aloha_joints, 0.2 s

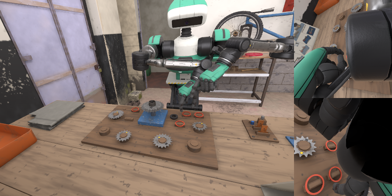R joints 97 6 -96 100 63 -115 141, 435 31 66, 2 -1 -100, 64 -77 2, 34, tips 15 13 125, 15 81 125, 6 43 74, -10 40 66, -21 39 60. L joints 92 60 -75 117 93 -64 -3, 465 110 157, -1 1 -100, -50 87 2, 0, tips 33 -78 94, 29 -110 121, 6 -40 64, -10 -38 59, -22 -37 54. Torso joints 215. Base. Camera 1054 43 421, -85 -31 -43, -29 95 -10
[1.605, 1.046, -1.301, 2.047, 1.625, -1.115, -0.060, 0.00, 0.033, -0.078, 0.094, 0.029, -0.110, 0.121, 0.006, -0.040, 0.064, -0.010, -0.038, 0.059, -0.022, -0.037, 0.054, 1.685, 0.109, -1.679, 1.751, 1.099, -2.000, 2.457, 0.36, 0.015, 0.013, 0.125, 0.015, 0.081, 0.125, 0.006, 0.043, 0.074, -0.010, 0.040, 0.066, -0.021, 0.039, 0.060, 0.215, 0.000, 0.000, 0.000]

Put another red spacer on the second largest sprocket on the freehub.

[1.603, 1.046, -1.302, 2.047, 1.624, -1.114, -0.060, 0.00, 0.033, -0.078, 0.094, 0.029, -0.110, 0.121, 0.006, -0.040, 0.064, -0.010, -0.037, 0.059, -0.022, -0.037, 0.054, 1.697, 0.109, -1.709, 1.750, 1.111, -1.972, 2.469, 0.36, 0.015, 0.013, 0.124, 0.015, 0.081, 0.125, 0.006, 0.043, 0.074, -0.010, 0.040, 0.065, -0.021, 0.039, 0.060, 0.216, 0.000, 0.000, 0.000]
